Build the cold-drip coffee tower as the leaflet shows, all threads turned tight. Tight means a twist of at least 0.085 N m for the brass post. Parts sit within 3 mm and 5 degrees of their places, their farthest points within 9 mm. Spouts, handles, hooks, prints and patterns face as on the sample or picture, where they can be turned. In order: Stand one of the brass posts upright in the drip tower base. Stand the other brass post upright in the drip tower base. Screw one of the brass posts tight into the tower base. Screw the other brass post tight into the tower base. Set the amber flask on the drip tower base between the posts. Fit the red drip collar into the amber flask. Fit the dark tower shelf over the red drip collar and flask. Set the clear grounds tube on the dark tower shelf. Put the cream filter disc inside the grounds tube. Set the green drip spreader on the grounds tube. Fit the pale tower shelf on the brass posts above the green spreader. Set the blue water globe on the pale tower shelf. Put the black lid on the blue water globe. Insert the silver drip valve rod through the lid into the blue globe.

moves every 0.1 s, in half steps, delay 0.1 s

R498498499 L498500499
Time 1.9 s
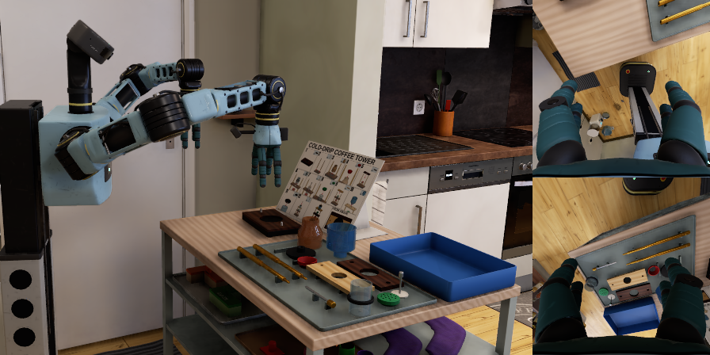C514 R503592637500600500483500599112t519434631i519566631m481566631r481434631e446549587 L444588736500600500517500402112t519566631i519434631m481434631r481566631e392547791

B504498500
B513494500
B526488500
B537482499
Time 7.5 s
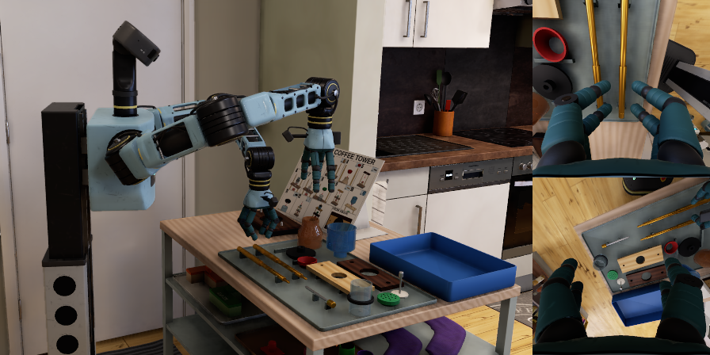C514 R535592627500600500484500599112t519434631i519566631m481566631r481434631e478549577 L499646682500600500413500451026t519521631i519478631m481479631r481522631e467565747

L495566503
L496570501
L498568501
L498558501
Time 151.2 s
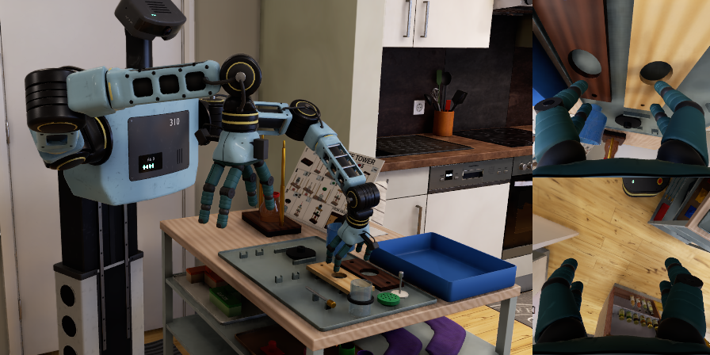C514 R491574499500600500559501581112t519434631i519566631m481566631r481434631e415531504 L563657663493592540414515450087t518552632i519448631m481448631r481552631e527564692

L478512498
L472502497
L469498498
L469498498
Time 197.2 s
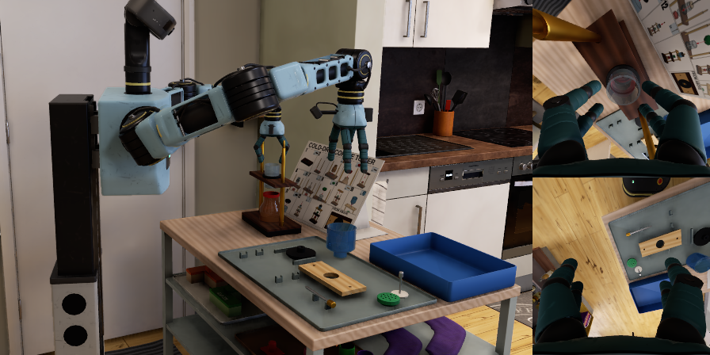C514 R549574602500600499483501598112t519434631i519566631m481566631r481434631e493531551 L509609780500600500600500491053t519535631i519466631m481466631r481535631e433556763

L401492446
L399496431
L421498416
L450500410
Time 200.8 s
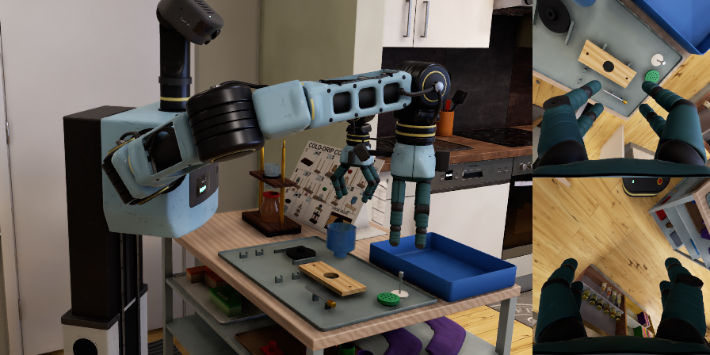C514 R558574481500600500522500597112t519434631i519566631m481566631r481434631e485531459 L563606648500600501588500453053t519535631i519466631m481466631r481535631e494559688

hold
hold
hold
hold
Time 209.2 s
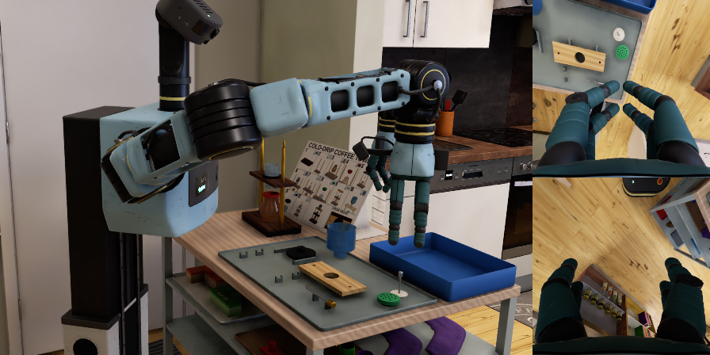C514 R557574482500600500523500597112t519434631i519566631m481566631r481434631e485531458 L577591619500600500566500425003t519510631i519490631m481490631r481510631e521550670

B490511511
B479522523
B469533534
B462540541
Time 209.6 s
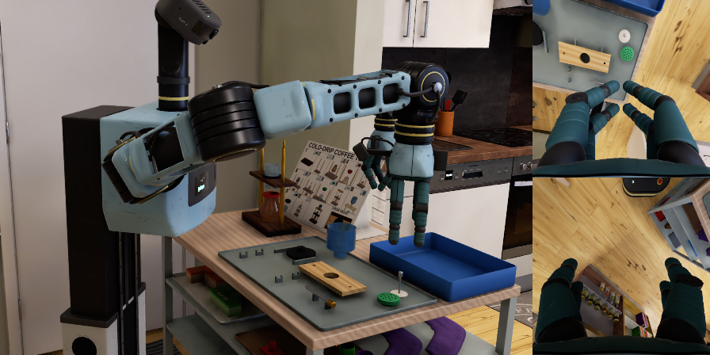C514 R558575488499600500520500598112t519434631i519566631m481566631r481434631e485531464 L573591626500600500569501427003t519510631i519490631m481490631r481510631e515550677

B459542543
B461540541
B468534535
B477524525
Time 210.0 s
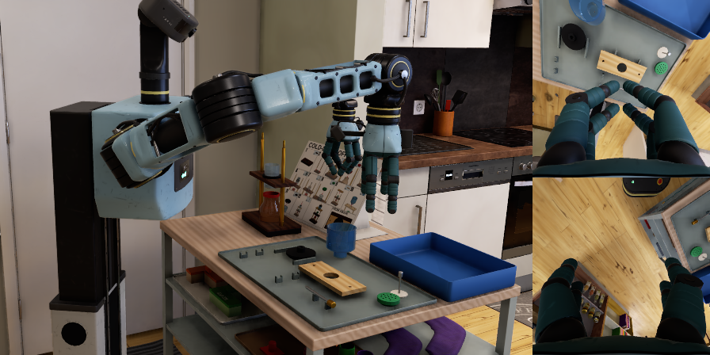C514 R552573526500600499508501600112t519434631i519566631m481566631r481434631e485531489 L551591664500600499577499436003t519510631i519490631m481490631r481510631e489550705

B488512513
B496508507
B497515512
B493529522
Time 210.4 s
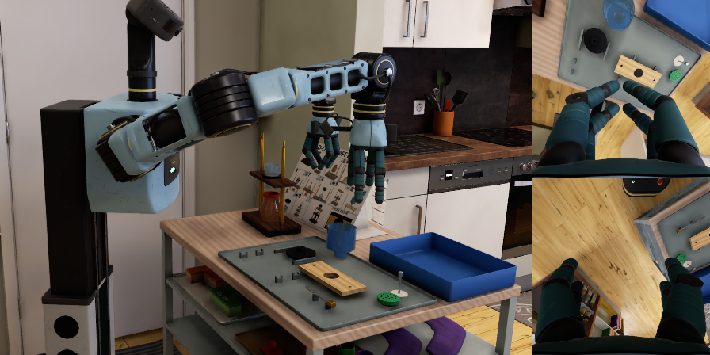C514 R550574539500600499503501600112t519434631i519566631m481566631r481434631e485531500 L542591676500600499580499440003t519510631i519490631m481490631r481510631e478550715

B489542532
B487551538
B485555540
B486553539
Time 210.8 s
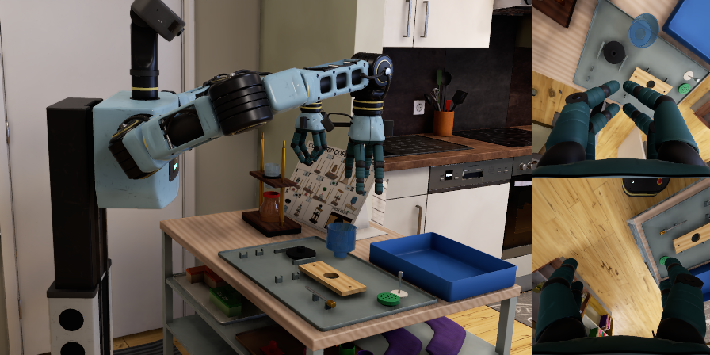C514 R551574565500600500495500600112t519434631i519566631m481566631r481434631e489531521 L532591701500600500585500447003t519510631i519490631m481490631r481510631e463550735

B488546534
B491535527
B494522517
hold
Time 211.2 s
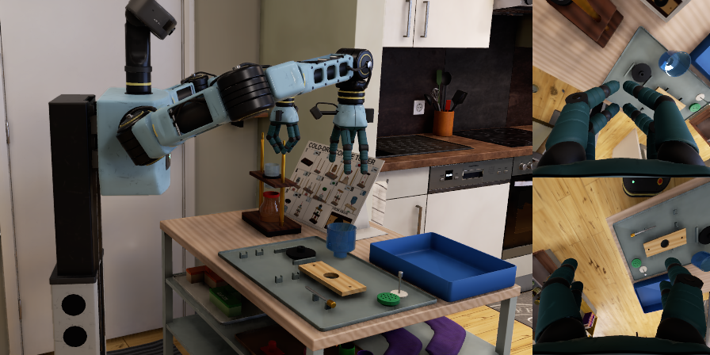C514 R549573599500600499485501599112t519434631i519566631m481566631r481434631e491531548 L516592733500600499590499456003t519510631i519490631m481490631r481510631e446550758

hold
hold
hold
L495500505
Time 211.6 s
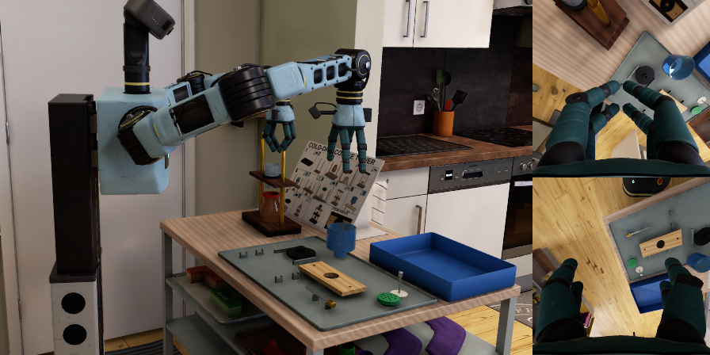C514 R549574600500600500484500599112t519434631i519566631m481566631r481434631e492531551 L515591734500600500590500456003t519510631i519490631m481490631r481510631e443550760

hold
hold
hold
hold
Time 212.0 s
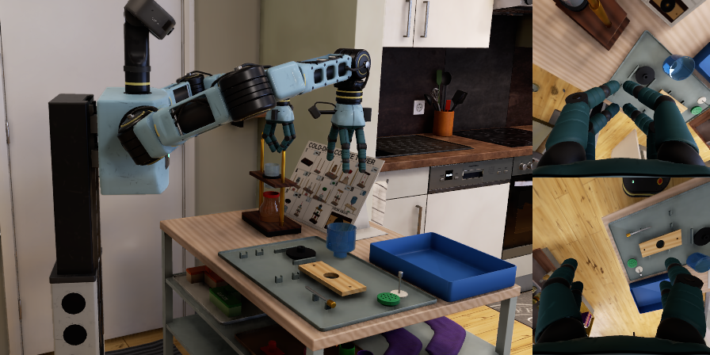C514 R548573602500600499484501599112t519434631i519566631m481566631r481434631e492531551 L514591735500600499590500457003t519510631i519490631m481490631r481510631e443550760

hold
hold
hold
L476500506500496500500
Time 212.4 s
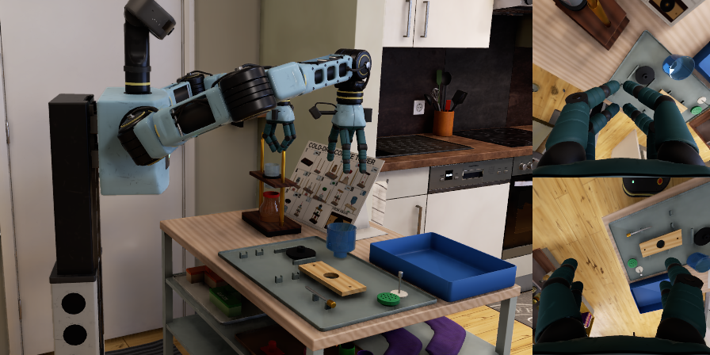C514 R549574601500600500484500599112t519434631i519566631m481566631r481434631e492531551 L514591735500600500590500457003t519510631i519490631m481490631r481510631e443550760

L453500512500492500500
L424500521500488500500
L402500531500484500500
L390500545500480500500
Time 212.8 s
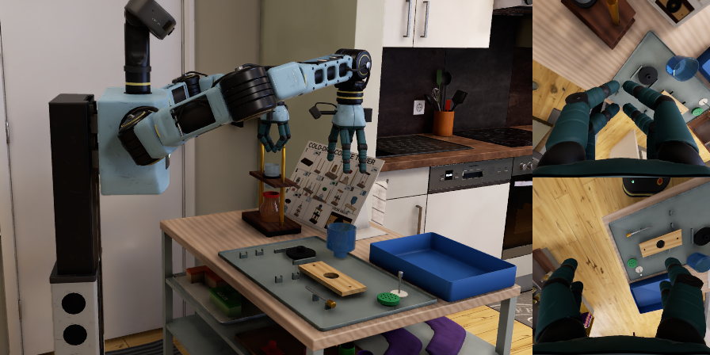C514 R549574601500600500484500599112t519434631i519566631m481566631r481434631e492531551 L509592736500600500592499460003t519510631i519490631m481490631r481510631e437551763

L395500559500478500500
L430502576499476502500
L475502593499476502500
L526502596501476502500
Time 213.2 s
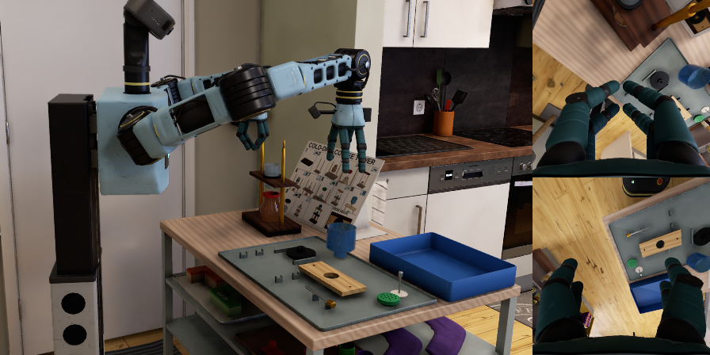C514 R548573601500600500484500599112t519434631i519566631m481566631r481434631e492531551 L492592745501600500596499471003t519510631i519490631m481490631r481510631e420555766

L560502591501478502500
L575502576502480501500
L573500561502484501500
L560498545502486499500
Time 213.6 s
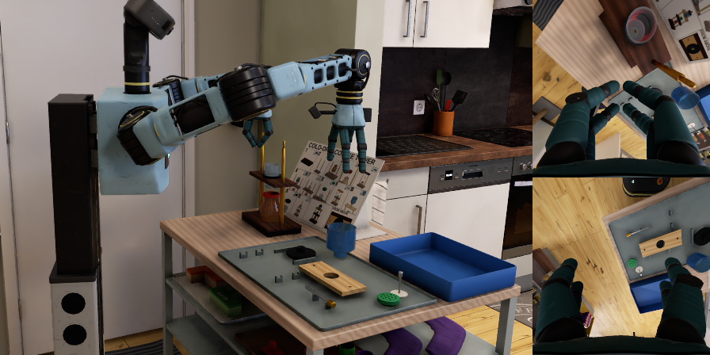C514 R549574601500600499484501599112t519434631i519566631m481566631r481434631e492531551 L499592761500600499599500483003t519510631i519490631m481490631r481510631e425555766

L545498531502490499500
L528498518e531488492
L514498508
hold
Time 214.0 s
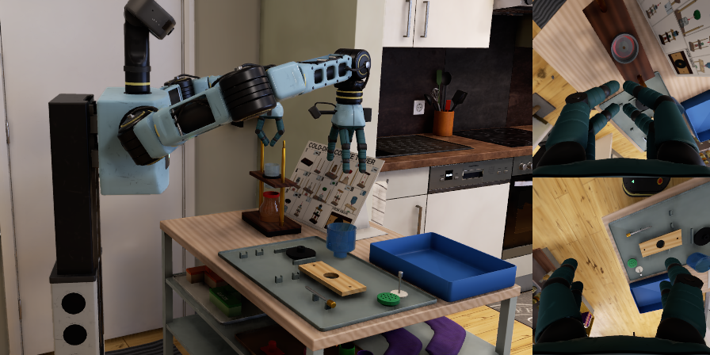C514 R549574601500600499484501599112t519434631i519566631m481566631r481434631e492531551 L508593768500600499600500490003t519510631i519490631m481490631r481510631e433554764

hold
hold
hold
hold
L498502514506500493500
